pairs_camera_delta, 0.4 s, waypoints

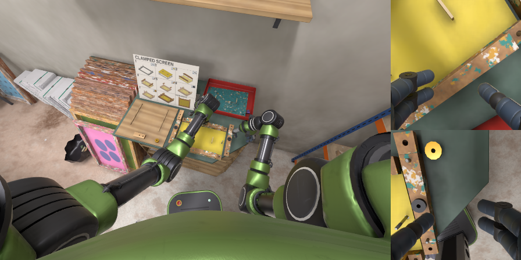R 269 43 854, 0 47 88, 96 25 -14, 51, tips 0 -34 145, 12 34 147, -12 34 147. L 31 -64 920, -1 52 86, -50 -75 44, 51, tips 0 35 145, 12 -33 146, -12 -34 146. Base. Head -5 62. Camera 859, 0 -47 -88

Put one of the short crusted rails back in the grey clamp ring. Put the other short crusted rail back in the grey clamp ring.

R: position x=-22 y=-5 z=+4 rotation rx=-0.1 ry=-0.3 rz=-0.4 grip=+1 thumb thumb_x=+0 thumb_y=+0 thumb_z=+0 index index_x=+0 index_y=+0 index_z=+0 middle middle_x=+0 middle_y=+0 middle_z=+0 | L: position x=-33 y=+2 z=-2 rotation rx=+1.6 ry=-25.0 rz=-42.0 grip=+1 thumb thumb_x=+0 thumb_y=+0 thumb_z=+0 index index_x=+0 index_y=+0 index_z=+0 middle middle_x=+0 middle_y=+0 middle_z=+0 | base forward=+0 left=+0 turn_left=+0.0
